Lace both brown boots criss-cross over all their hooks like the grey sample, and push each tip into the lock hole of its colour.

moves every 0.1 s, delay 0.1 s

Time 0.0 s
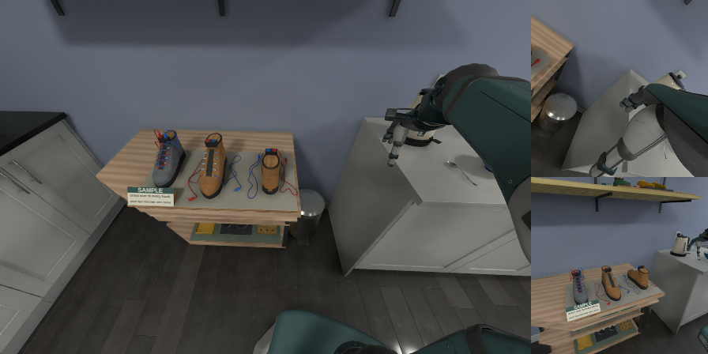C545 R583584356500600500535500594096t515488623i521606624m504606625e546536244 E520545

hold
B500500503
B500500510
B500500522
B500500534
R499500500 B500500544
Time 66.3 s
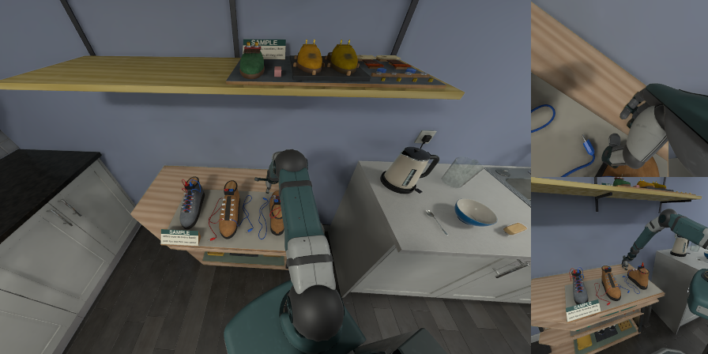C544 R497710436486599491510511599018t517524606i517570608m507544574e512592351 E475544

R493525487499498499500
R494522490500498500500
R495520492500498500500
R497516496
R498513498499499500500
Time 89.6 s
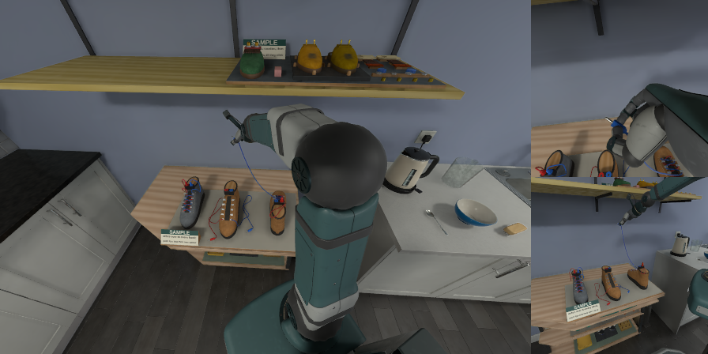C544 R463607406435572524544510589000t518536606i519556607m506545563e514538288 E475544

Rt500505499i502492494
R499500499500500500500
Rt500506498
R500500500
hold
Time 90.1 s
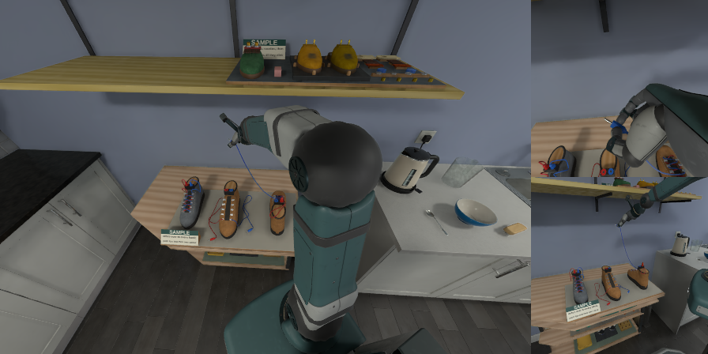C544 R461608406435573523542510590001t518535607i519556607m506546562e514538289 E475544

hold
hold
hold
hold
hold
hold
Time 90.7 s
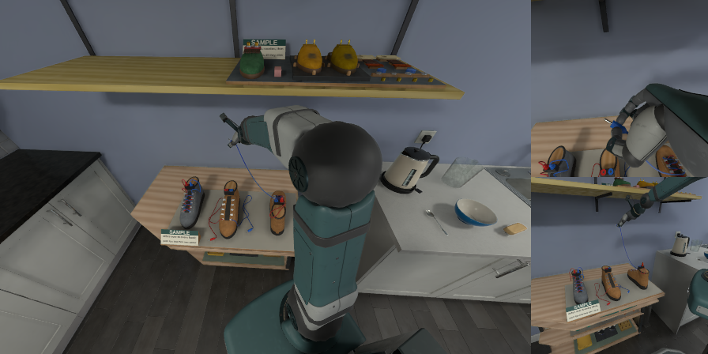C544 R461608406435573523542510590001t518535607i519556607m506546562e514538289 E475544

hold
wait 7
R496507501498497497500
R492514501497494494500
R487522502496491491500
R484526501495489489500
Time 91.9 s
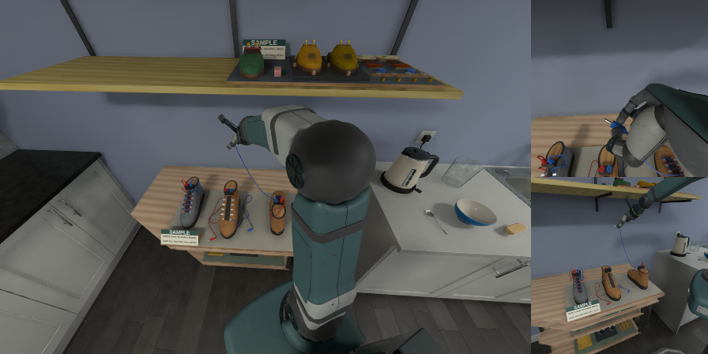C544 R460611406438576519539510591001t518535607i519556607m506546562e512539291 E475544

R482529500494487488500
R481531498494486488500
R481533495495486488500
R481532489495485489500t501507496m500499501
R484530479495485489500
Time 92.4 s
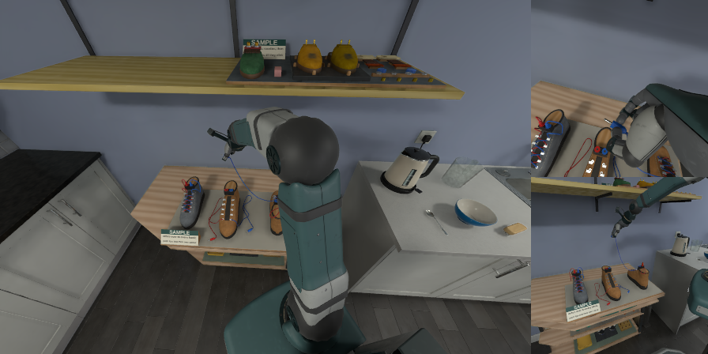C544 R451627404453588498520513597001t518535607i519556607m506546562e506543302 E475544

R487526469495485490500
R494519457495485491500
R501511449495486491500
R509504446495488492500t500508497i501491494
R515501446495490493500t501510496i502490493
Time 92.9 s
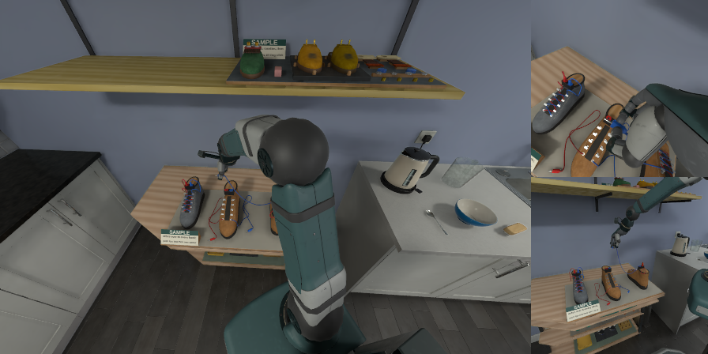C544 R448639386473594480497520598001t518535606i519556607m506545563e504543300 E475544

R522498449496493495500t501511495i502489492
R529496453496496496500t501513494i502487491
R536493459495500496500t502514493i498486490
R542489466494504496500t503516492i499485489
R546481477494507497500
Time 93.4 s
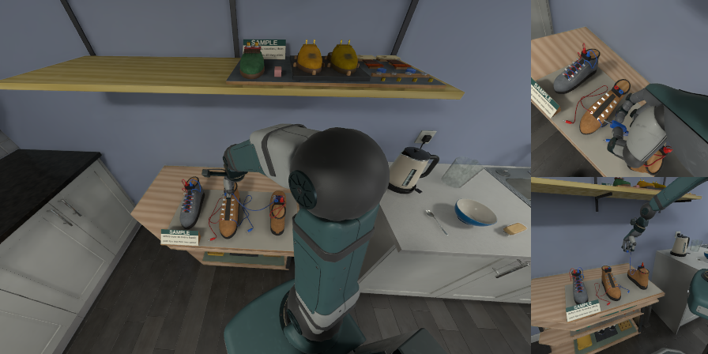C544 R461638361484594471489527596000t517535606i521556607m506545563e514537282 E475544

R547472487494510497500
R546465497494512497500t503515492i503484488
R545462506493513497500
R546463512494514497500
R549467515494515498500
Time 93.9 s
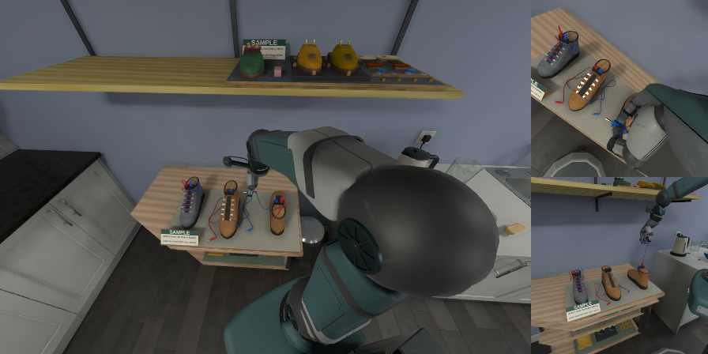C544 R483624355483592465507537593000t518536606i519556607m506545563e522537267 E475544

R554478515495516499500
R555491518495517499500
R547508527496514499500
R534523536497510500500
R517536539498505500500
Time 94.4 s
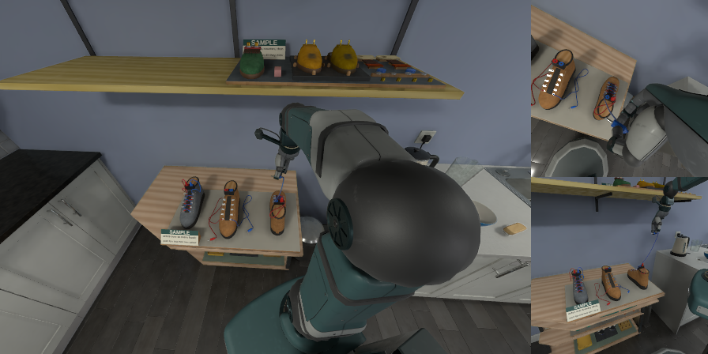C544 R506616363475589462531544584000t518536606i519556607m506545563e520536271 E475544

R503543536498501500500
R493548529499498500500
R489550523500497500500
R492552519
R498550516
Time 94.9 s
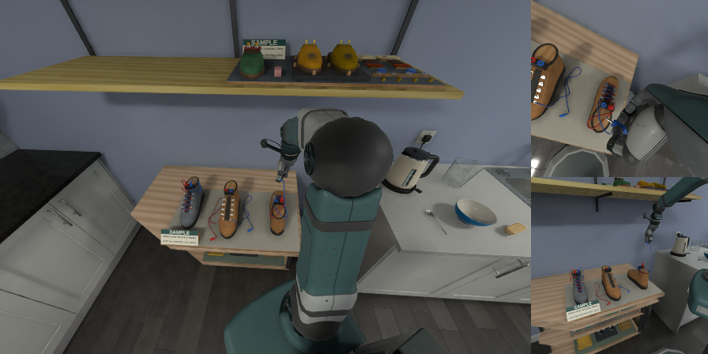C544 R507638379475588459532548582000t518536606i519556607m506545563e519540295 E475544

R502542513
R504531510501501500500
R503517506
R502506502t502511495i503487490
Rt501506498i502490493m500501499
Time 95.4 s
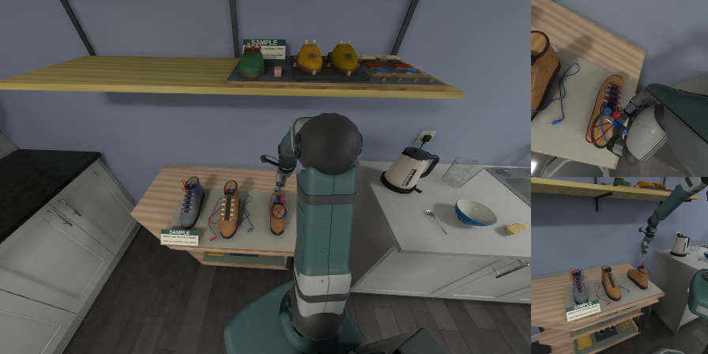C544 R507657385475588459532547582000t518536606i519556607m506545563e518545309 E475544

Rt501505498i502492494
hold
hold
hold
hold
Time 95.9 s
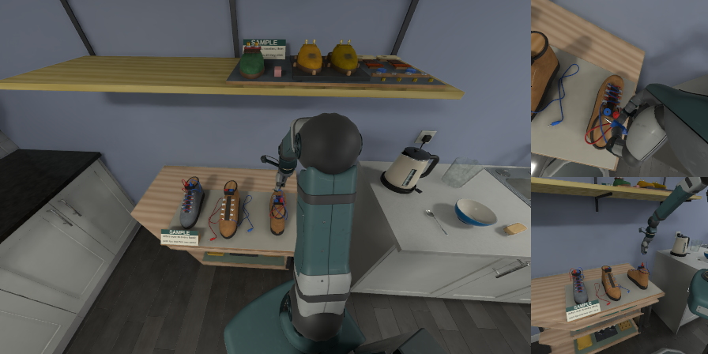C544 R508657385475588460532547582001t518535606i519556607m506546562e518545309 E475544

hold
hold
hold
hold
hold
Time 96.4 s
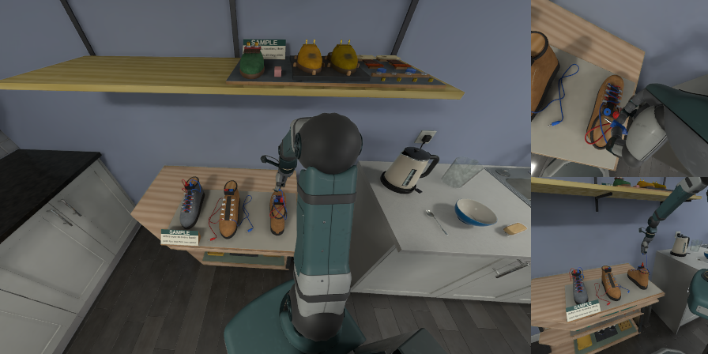C544 R508657385475588460532547582001t518535606i519556607m506546562e518545309 E475544

hold
hold
hold
hold
hold
hold
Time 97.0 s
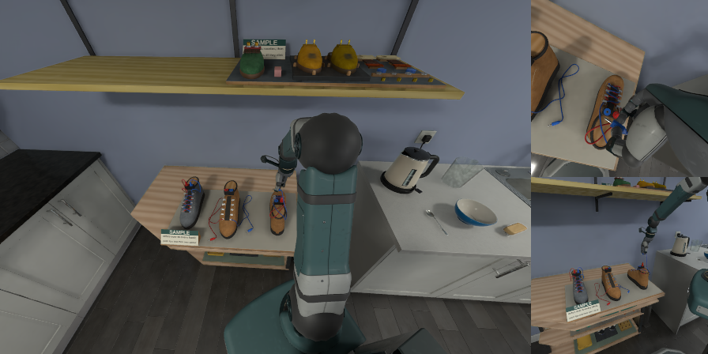C544 R508657385475588460532547582001t518535606i519556607m506546562e518545309 E475544

hold
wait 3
R501501501502497500500
R501503502505493499500
R502505504507488498500
R502506504509485497500
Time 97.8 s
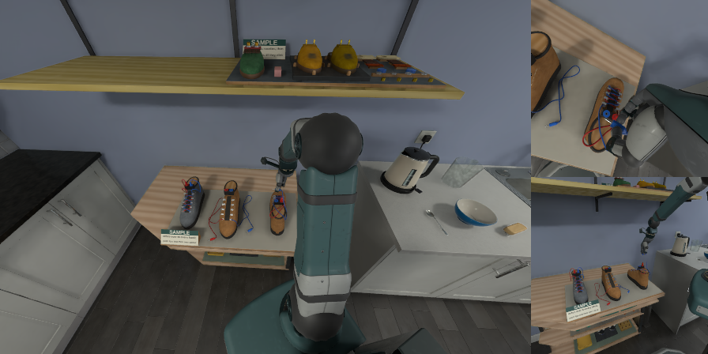C544 R508658386478590462527543586001t518535606i519556607m506546562e518545309 E475544

R502507505510484496500
R501506505510484496500
R501506505510484495500
R501506504510484494500
R501506504510484494500
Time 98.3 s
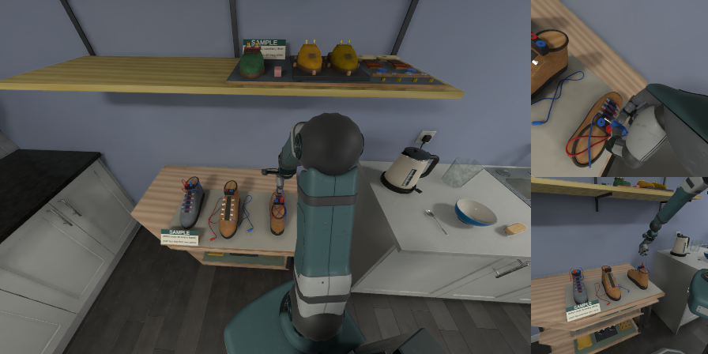C544 R510661389495597474504526597001t518535606i519556607m506546562e518545308 E475544

R501506504510485494500
R500505504510485493500
R500505503510485493500
R500505503510485492500
R500505503510486492500
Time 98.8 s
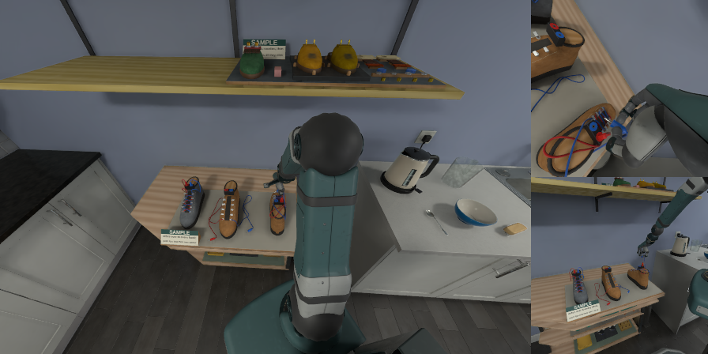C544 R511664391512599493479510597001t518535606i519556607m506546562e518544308 E475544

R499506503510486491500
R499505503511486491500
R499505502511486490500
R499505502510487490500
R499505502510487490500
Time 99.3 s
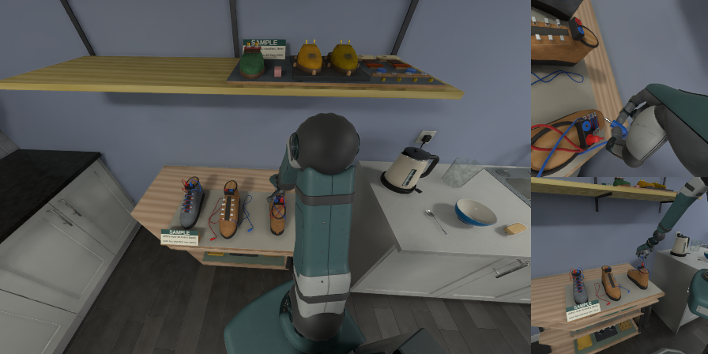C544 R511667394527595516455498589001t518535607i519556607m506546562e517545309 E475544

R499505501510488489500
R499505501511488489500
R498506500511488489500
R498506500511488488500
R498506500510489488500
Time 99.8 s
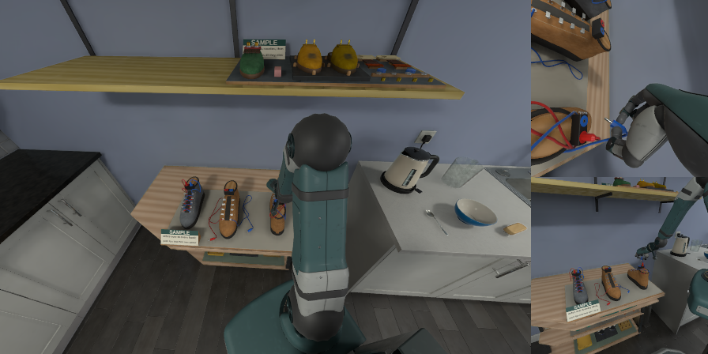C544 R511669395539583541435493576001t518535607i519556607m506546562e516547313 E475544

R498506500511490488500
R498506500511490488500
R498507499511490487500
R498507499511490487500
R498508498511491487500
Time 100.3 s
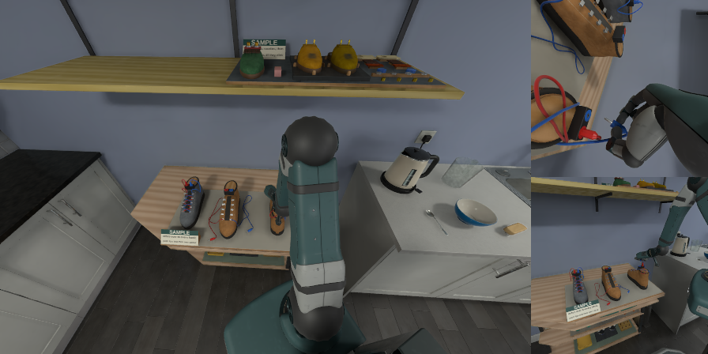C544 R510671396546563563421496561001t518535606i519556607m506546562e514551320 E475544

R498508498512492487500
R497508498512492486500
R497508498511493486500
R498507497509494489500
R498505497508496492500
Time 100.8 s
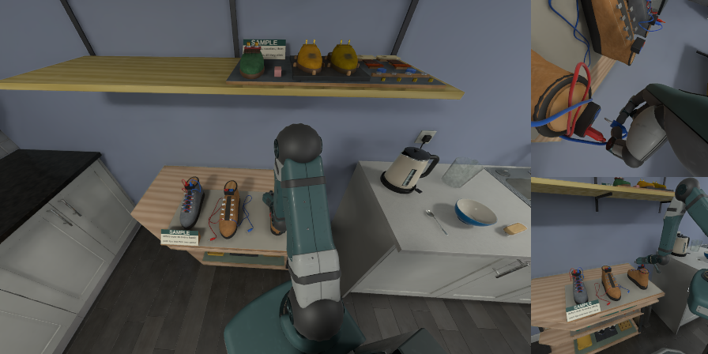C544 R509674396548537580413505550001t518535607i519556607m506546562e511561330 E475544

R499503499505498495500
hold
R500500500
hold
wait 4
R500501500503500500500
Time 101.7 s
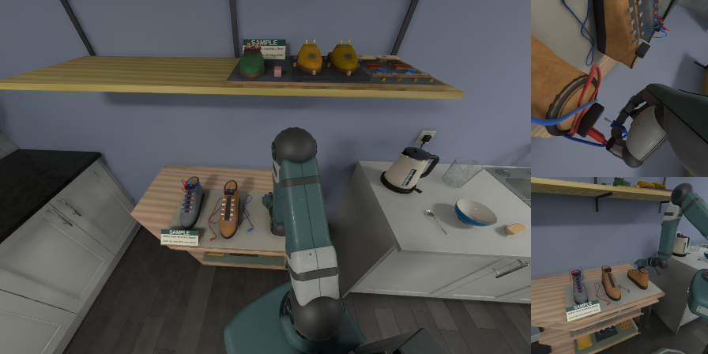C544 R508675395547530583412507547001t518535606i519556607m506546562e510565334 E475544

R500502501505500501500
R500504501504500501500
R500505500
R501506500501500500500
R500507500
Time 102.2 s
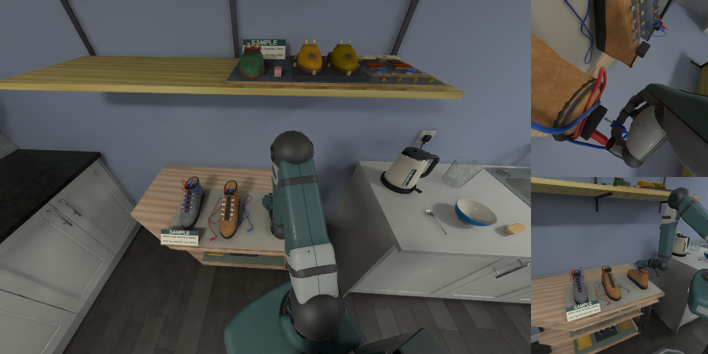C544 R508677395547526584412504548001t518535607i519556607m506546562e509569338 E475544

R500506500i501493495m500499501
Rt500507497i501492495
Rt501509496i501491494
Rt501511495i502489493
Rt502512494i503488492
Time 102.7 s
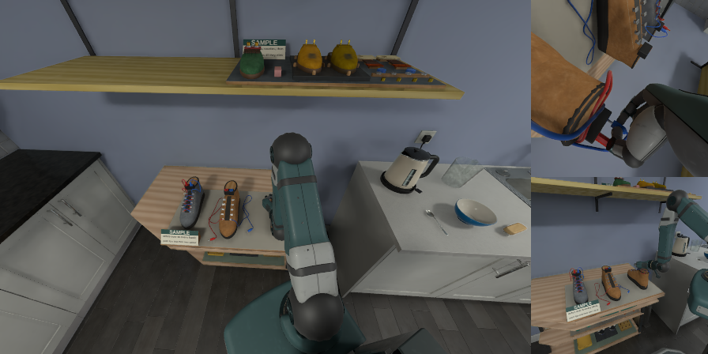C544 R508678396547526584412504548000t518535606i519556607m506545563e509571339 E475544

Rt502513493i503487491
Rt502512495i503488492
R500501500501500501500t501511495
R500504500502501504500t501514493i503486490
R500507500503501505500t501512494i503487491
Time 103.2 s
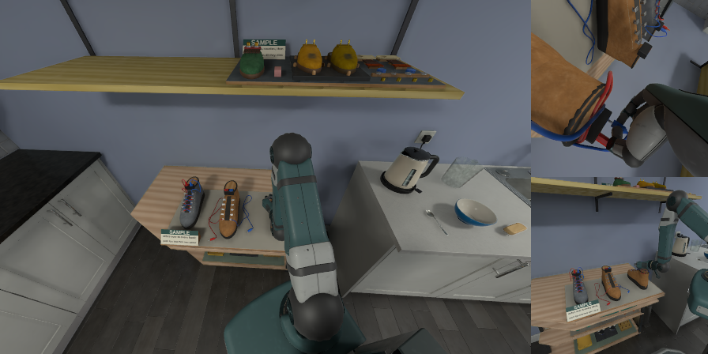C544 R508679396547526584412503548000t518536606i519556607m506545563e509571340 E475544

R501508500502501504500t502514493i503486490
R501508500t503515492i504484488
R501509500t504516492
R501508499
R501507499
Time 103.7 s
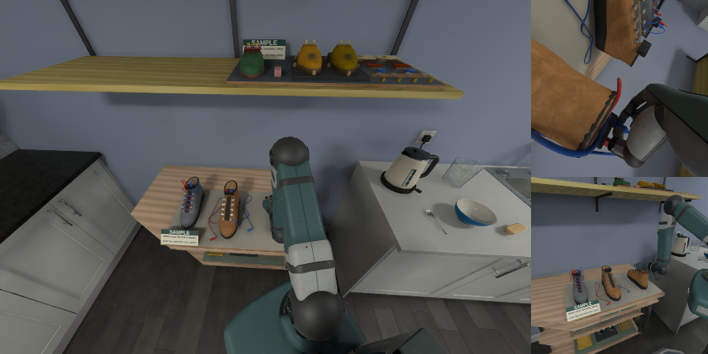C544 R509681396547526585413497549000t516536606i519557607m506545563e509576343 E475544

R501508499t503516490i503484490
hold
R502507499
hold
R501506499499500499500
hold
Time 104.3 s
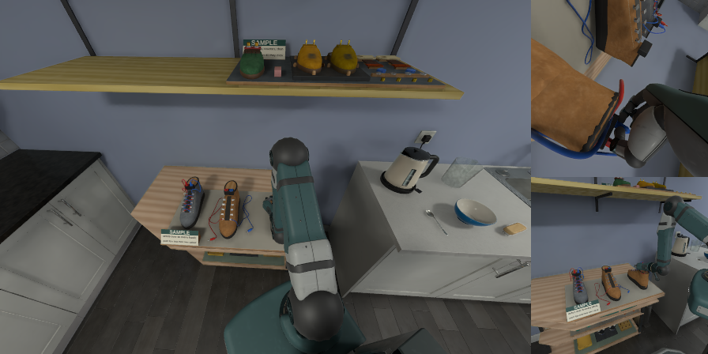C544 R509682396547526584413497549000t514537605i519557608m506545563e509577344 E475544

R501506499
hold
hold
R500502500
R498498501
R498497501
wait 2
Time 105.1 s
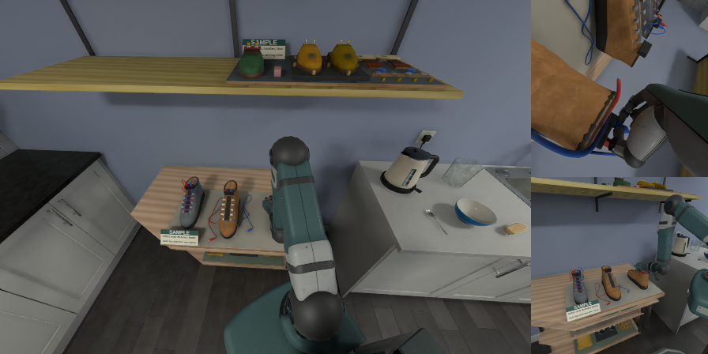C544 R508681395547526584413498549000t516536606i520556608m506545563e509575342 E475544

hold
R500500500
R500501500500500500500t503515492i502486491
Rt503513493i502487492
Rt502509495i501491494m500501499
Ri502491495
Rt503508496i502492495
Rt502507497i501493496
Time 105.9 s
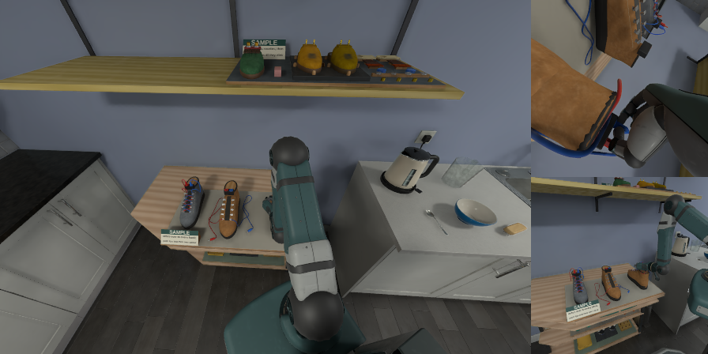C544 R508681395547526584413498549000t515536606i519556608m506545562e509576343 E475544

Rt501502499i500498499
Rt500499500i500501500
Rt500497500i500503500
R500501501t500495501i499505500
Rt501493500i499508499m500499505
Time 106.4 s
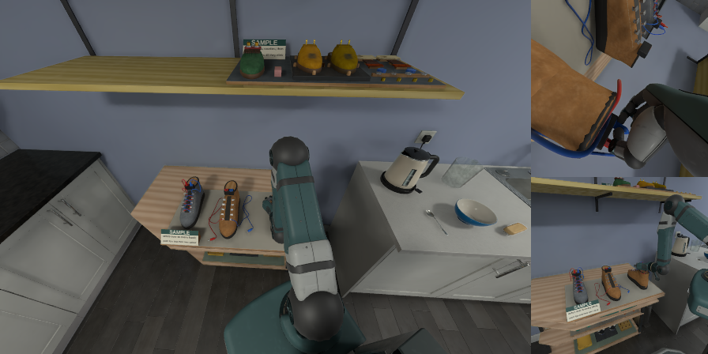C544 R508681395547526584413498549002t515535606i519558608m506546562e509576343 E475544

Rt502494501m500499506
Rt502498500i500503500m500498508
Rm500499508
hold
hold
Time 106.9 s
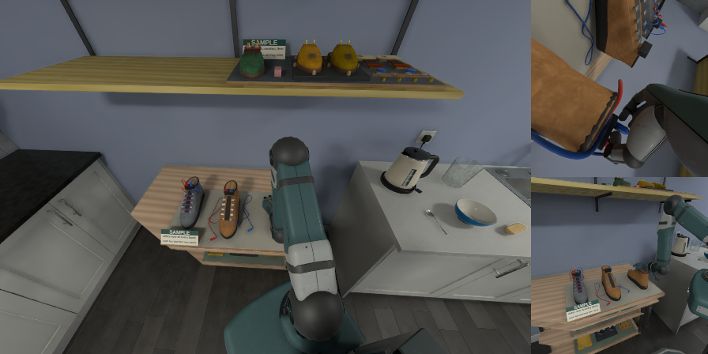C544 R508682395547526584413498549011t517528606i518565608m506543570e509576343 E475544

hold
Rm500500501
R498497498
R496494495500499500500t500495501i499505500
R494488491500498500500
R493481488500498500500t500496500
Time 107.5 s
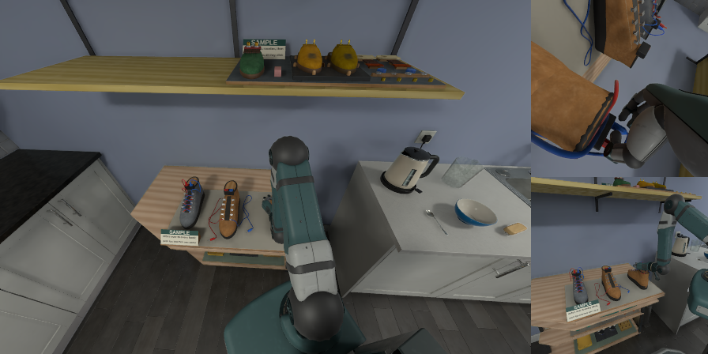C544 R508680394546526585412498548012t517528606i518566608m506543574e508575342 E475544

R494472487500498500500
R496467489
R498477493
hold
R500500500500500500500
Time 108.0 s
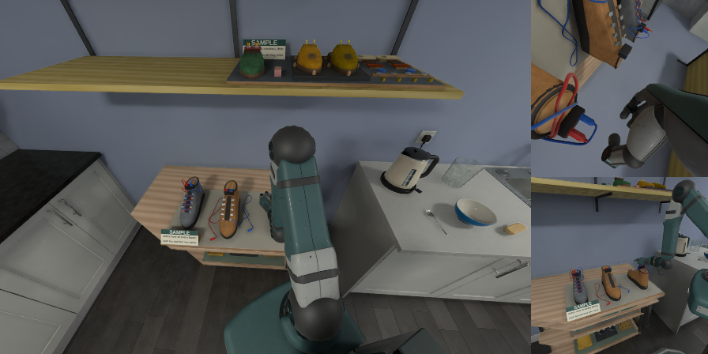C544 R505668389544526586411498546018t517524606i517570608m506543574e508562332 E475544

R500500501
hold
R500499500498501503500
R500498501495502507500
R501496501493504511500
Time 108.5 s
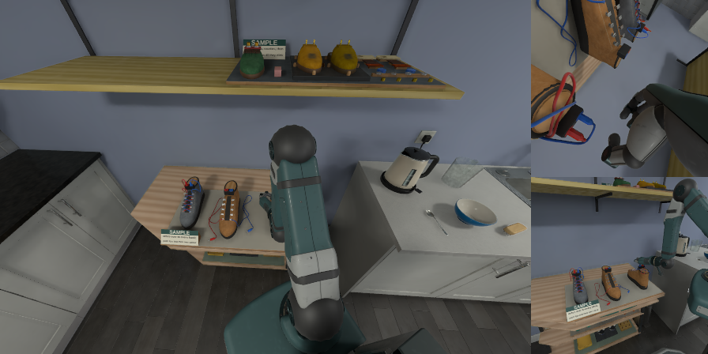C544 R505668389544528586411497546018t517524606i517570608m506543574e509561331 E475544

R501495501491505514500
R501495502490506515500
R500495502489506515500
R500495502489507516500
R501494501490507516500
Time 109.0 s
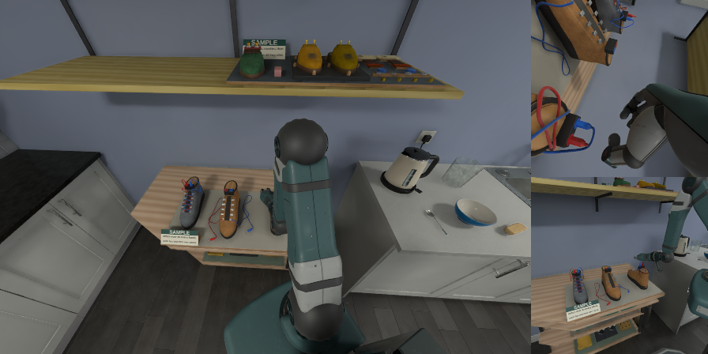C544 R505666390541551576418485555018t517524606i517570608m506543574e511553322 E475544

R501494501490508515500
R501495502490508515500
R500495502490509515500
R500495502490509514500
R501495502490509514500
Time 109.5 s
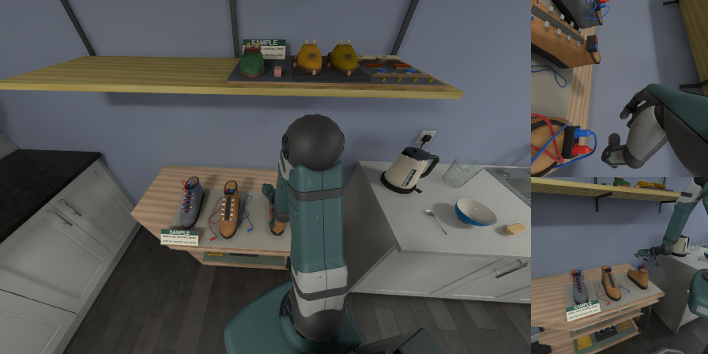C544 R505665390534573559433475570018t517524606i517570608m506543574e514547312 E475544

R501495502490510514500
R501495501491510514500
R501495501491510514500
R501495502491511513500
R501495502491511513500
